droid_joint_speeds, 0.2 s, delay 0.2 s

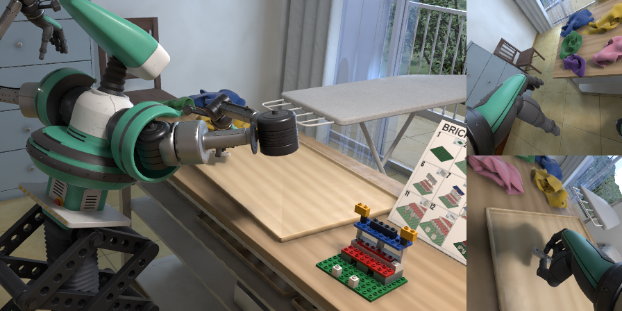R joints 127 54 -106 133 68 -59 56, 470 -63 32, 0 0 -100, 85 52 0, 4, tips 18 33 106, 18 59 107, 7 45 63, -10 43 55, -22 42 51. L joints 115 132 -32 122 111 -110 21, 196 471 289, -2 0 -100, -90 -43 2, 96, tips 15 12 123, 21 -106 124, 4 -106 125, -13 -107 122, -28 -104 102. Torso joints 112. Base. Camera -658 -1230 719, 66 65 -39, 72 -70 5

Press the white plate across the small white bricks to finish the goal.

[0.23, 0.49, 0.20, 0.07, 0.49, -0.22, -0.43, 1.00, 0.000, 0.000, 0.000, 0.000, 0.000, 0.000, 0.000, 0.000, 0.000, 0.000, 0.000, 0.000, 0.000, 0.000, 0.000, 0.00, 0.00, 0.00, 0.00, 0.00, 0.00, 0.01, 0.00, 0.000, 0.000, 0.000, 0.000, 0.000, 0.000, 0.000, 0.000, 0.000, 0.000, 0.000, 0.000, 0.000, 0.000, 0.000, 0.000, 0.000, 0.000, 0.00]
